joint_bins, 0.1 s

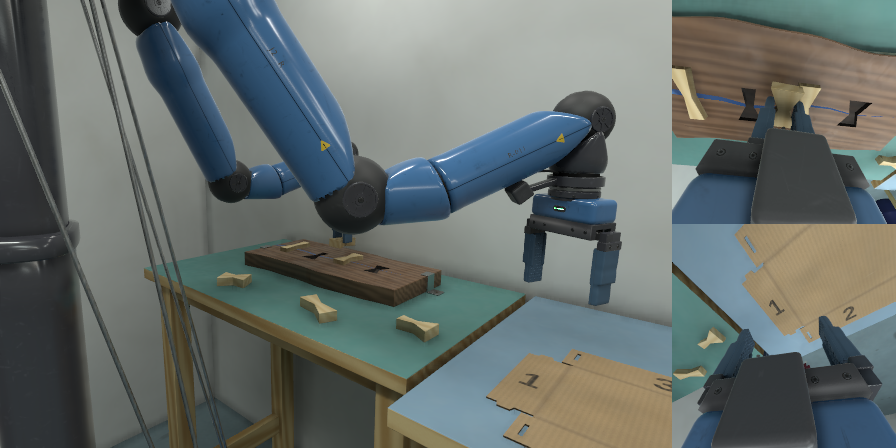R joints 16 26 88 0 -114 -16, 561 -354 159, 0 0 -100, 0 -100 0, 94. L joints 10 18 89 -1 -107 9, 535 297 96, 0 1 -100, 33 -94 -1, 27. Torso joints 791. Base. Camera 15 -753 352, 42 89 -18, 90 -43 1

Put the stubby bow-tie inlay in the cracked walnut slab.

128 128 128 128 128 128 255 116 130 124 128 129 142 0 128 128 128 128
